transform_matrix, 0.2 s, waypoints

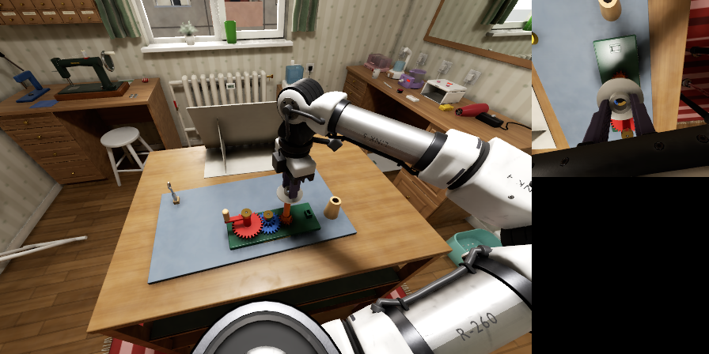R 595 -61 169, 0 0 -100, -95 -32 0, 28. Base. Head 0 44. Camera 252 0 542, 72 0 -70, 0 -100 0
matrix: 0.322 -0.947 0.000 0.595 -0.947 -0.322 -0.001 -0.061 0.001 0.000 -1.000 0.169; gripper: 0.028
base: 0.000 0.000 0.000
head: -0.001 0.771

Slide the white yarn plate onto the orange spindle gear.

matrix: 0.322 -0.947 0.001 0.594 -0.947 -0.322 -0.001 -0.059 0.001 -0.001 -1.000 0.165; gripper: 0.000
